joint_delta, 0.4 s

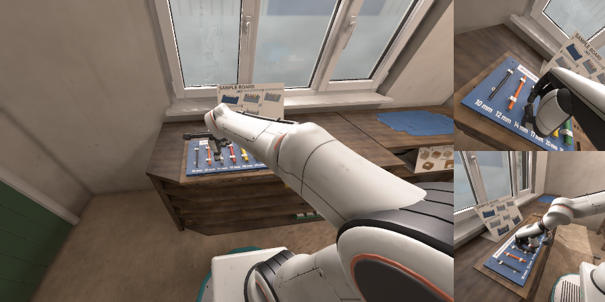R joints -18 -12 121 -30 43 18, 540 132 87, -1 -2 -100, 100 0 -1, 0, tips 25 52 154, 26 80 157, 9 64 89, -14 61 80, -31 59 72. Torso joints 284. Base. Head -7 42. Camera 24 146 578, 74 -9 -67, -12 -99 0

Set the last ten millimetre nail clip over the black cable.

R382583431401532663500t501506498i501494497m500500500r500500500l501500500 B500500500 E500500
